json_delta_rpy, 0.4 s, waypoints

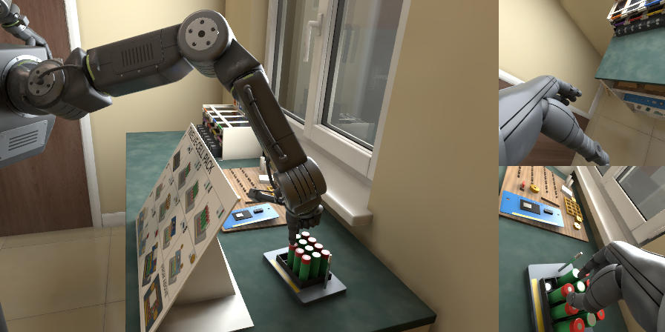R 146 -688 99, 6 0 -100, 100 -6 6, 14, tips 13 21 104, 13 58 105, 5 37 62, -8 34 56, -18 33 50. L 446 227 348, 0 0 -100, -100 0 0, 81, tips 13 10 103, 18 -89 104, 3 -90 105, -11 -90 102, -24 -88 86. Base. Camera -478 -746 500, 90 24 -38, 28 -96 6

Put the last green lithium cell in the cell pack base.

{"right": {"position": {"x": 71.3, "y": 33.8, "z": 38.1}, "rotation": {"roll": 0.0, "pitch": 0.4, "yaw": 4.7}, "grip": 0.18, "thumb": {"thumb_x": -0.1, "thumb_y": -0.2, "thumb_z": -0.2}, "index": {"index_x": 0.0, "index_y": 0.2, "index_z": 0.0}, "middle": {"middle_x": 0.0, "middle_y": 0.0, "middle_z": 0.1}, "ring": {"ring_x": 0.0, "ring_y": 0.0, "ring_z": 0.1}, "little": {"little_x": -0.2, "little_y": 0.0, "little_z": -0.3}}, "left": {"position": {"x": 0.0, "y": 0.8, "z": -0.2}, "rotation": {"roll": -0.2, "pitch": 0.0, "yaw": 0.0}}, "base": {"forward": 0.1, "left": 0.0, "turn_left": 0.0}}
